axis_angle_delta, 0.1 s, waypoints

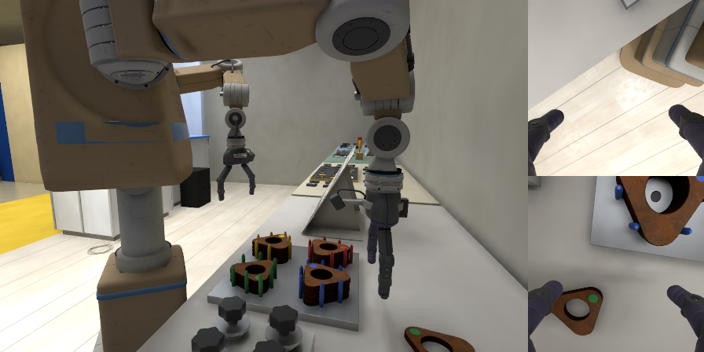R 411 -327 96, 0 0 -100, 49 87 0, 102, tips 0 -60 146, 0 58 147. L 277 184 136, 0 0 -100, -92 -40 0, 102, tips 0 60 146, 0 -59 147. Base. Camera 66 -735 352, 31 94 -17, 95 -31 0

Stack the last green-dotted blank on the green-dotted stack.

right position: 2.9 -8.8 -4.2; rotation: -0.03 -0.02 -1.00 12.4; gripper: 10.2; thumb: 0.0 0.0 0.0; index: 0.0 0.0 0.0
left position: 0.0 0.0 0.0; thumb: 0.0 0.0 0.0; index: 0.0 -0.1 0.0
base: 0.0 0.0 0.0
